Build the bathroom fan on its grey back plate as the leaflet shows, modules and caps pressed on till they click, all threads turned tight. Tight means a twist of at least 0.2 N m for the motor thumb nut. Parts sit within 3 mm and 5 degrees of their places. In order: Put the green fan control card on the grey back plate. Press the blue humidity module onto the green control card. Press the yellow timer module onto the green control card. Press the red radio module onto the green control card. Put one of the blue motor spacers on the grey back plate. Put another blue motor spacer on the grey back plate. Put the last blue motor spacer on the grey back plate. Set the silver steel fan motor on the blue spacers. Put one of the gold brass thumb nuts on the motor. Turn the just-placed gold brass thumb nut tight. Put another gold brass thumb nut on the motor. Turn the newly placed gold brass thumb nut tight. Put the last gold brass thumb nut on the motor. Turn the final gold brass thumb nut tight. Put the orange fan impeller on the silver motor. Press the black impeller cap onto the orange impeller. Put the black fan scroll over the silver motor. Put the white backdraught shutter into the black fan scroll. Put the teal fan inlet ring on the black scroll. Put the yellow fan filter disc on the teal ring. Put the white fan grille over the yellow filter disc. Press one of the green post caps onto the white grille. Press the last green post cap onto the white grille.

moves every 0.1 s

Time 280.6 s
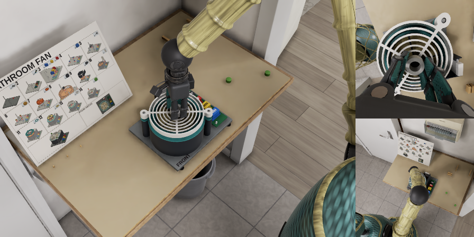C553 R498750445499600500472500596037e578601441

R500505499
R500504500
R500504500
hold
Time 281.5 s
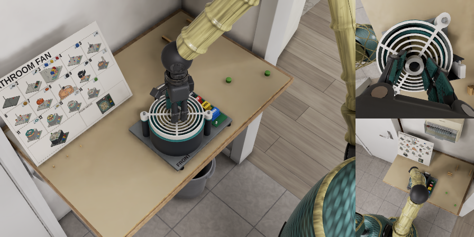C553 R498752445499600500472500596048e576602442

R500497499
R500491499
R501484500
R504478504e520495503
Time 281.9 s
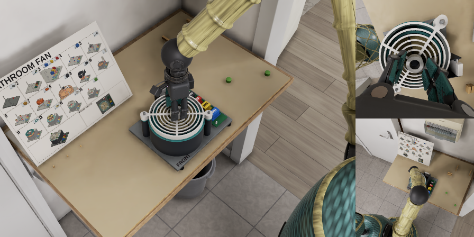C553 R498748445499600500472500596048e579601441

R507476509500500500485
R515483519
R522493528
R527500535
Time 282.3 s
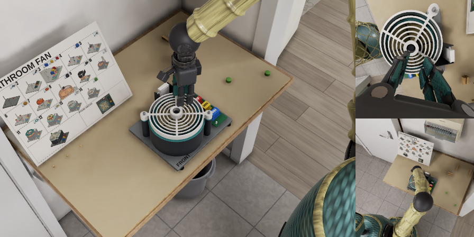C553 R504741453499600500472500596033e591600445

R529505538
R530509539e527511519
R530513538e525512520
R529517538
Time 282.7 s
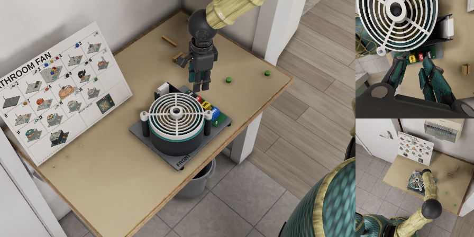C553 R518745470499600499472500596033e604604453

R527521537
R527525535
R527526534
R526525534e513518519
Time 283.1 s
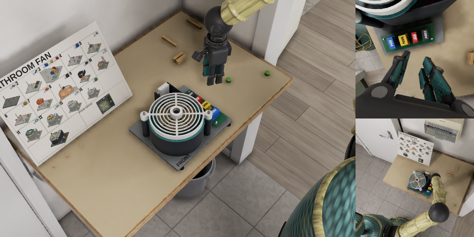C553 R530755486499600499472501596033e610611462

R526525535
R526525535
R526526533
R523527529
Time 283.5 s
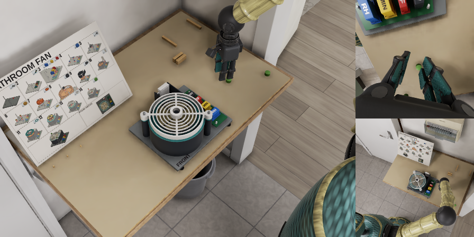C553 R541766501499600499472501596033e617620470

R519527523e506520516
R511522515
R505517507
R501508501
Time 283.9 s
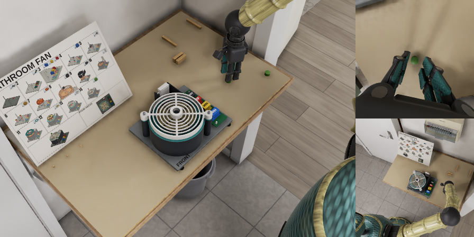C553 R547777509499600499472500596033e618627476

hold
hold
hold
hold
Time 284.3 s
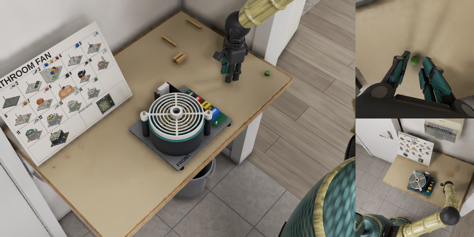C553 R547777509499600500472500596033e618627476

hold
R499499499
hold
R499499499
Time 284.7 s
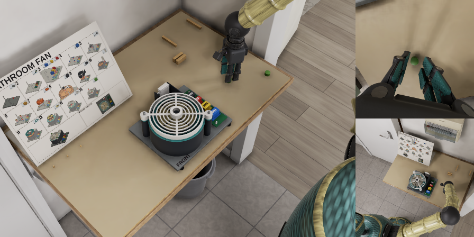C553 R547777509499600500472500596033e617627476

hold
hold
hold
R500505499
R500511499
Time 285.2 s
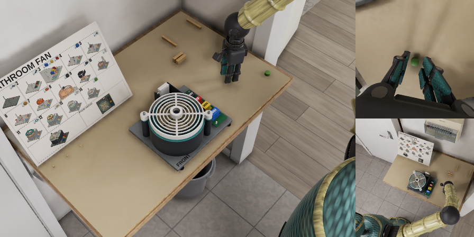C553 R547779508499600500472500596033e617627476

R500513499
R500512500
R500507499
hold
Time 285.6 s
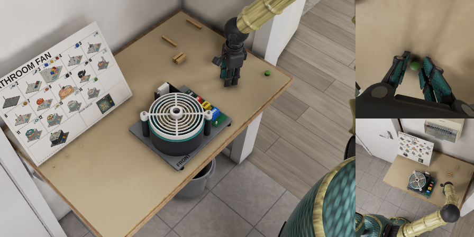C553 R547783508499600500472500596033e614630478

hold
R500499499500500500467
hold
hold
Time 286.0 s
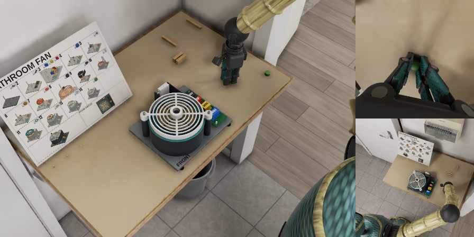C553 R547783508499600500472500596017e614630478

hold
R500498500
R500491499
R499483496
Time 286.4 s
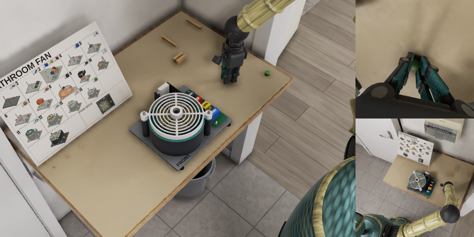C553 R547781508499600500472500596017e615629477

R495474486
R491469475e504478483
R487468465e499475479
R485471458e494474477
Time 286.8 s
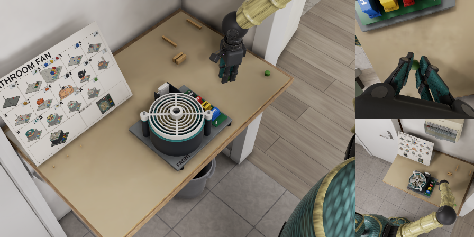C553 R543768496499600500472500596017e616619470

R483472456e492474476
R483472456e493476476
R484472455e495477476
R484472455e495478475
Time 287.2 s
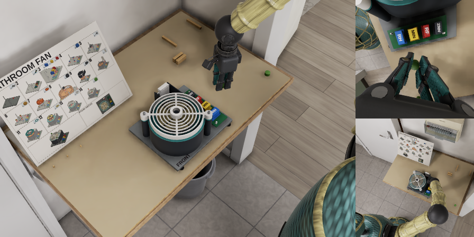C553 R535756477499600501472499596017e612607458

R483472455e496480475
R483473455e497482476
R483474455e496483477
R483478456e494484478
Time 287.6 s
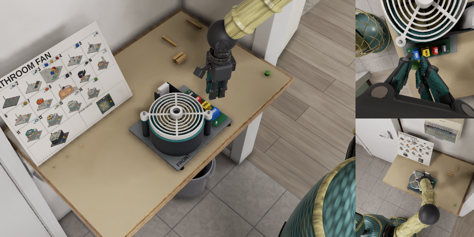C553 R528744457500600501472499596017e609598446

R485488462e489489483
R488499470e486494489
R493509481e484499496
R496514491e484502501
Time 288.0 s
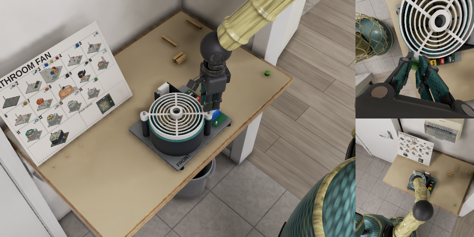C553 R524745446500600500472500596017e602595440

R499510497e490503503
R499504499e497502502
Re500501500
hold
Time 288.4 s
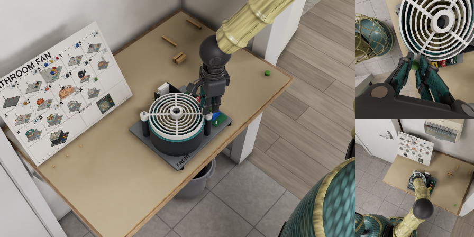C553 R524747446499600500472500596017e600595440

R500500500
R500504500
R501507500
R500507500
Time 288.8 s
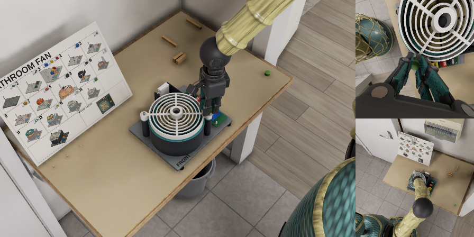C553 R524749446500600500472500596017e598596441

R500506500
R500507500501500500500
R500508499
R499508499
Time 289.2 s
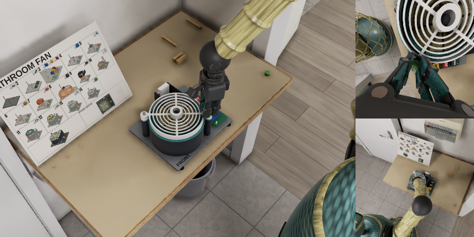C553 R524751446500600501472499596017e595596440

R499509499
R499512500
R499515500
R499516500
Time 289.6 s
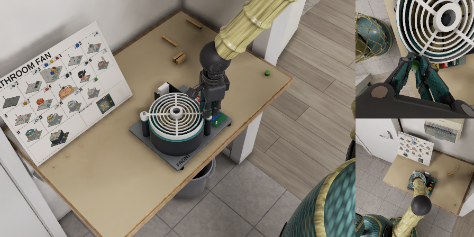C553 R524752446500600501472499596017e594596440

R499514500
R499508500
R499502500
R499500500
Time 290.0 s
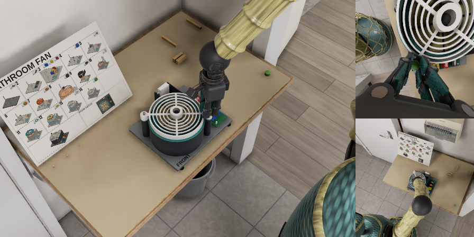C553 R524752446500600500472500596017e595596440

hold
R499500499
hold
R499500499499500500511
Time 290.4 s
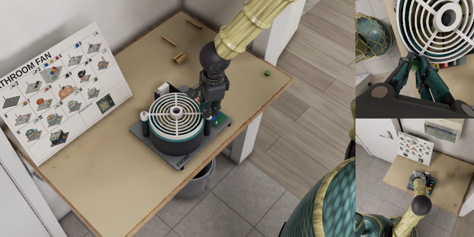C553 R524752446500600501472499596017e594596440

hold
R499499500
R500498500
R500497499e504500502
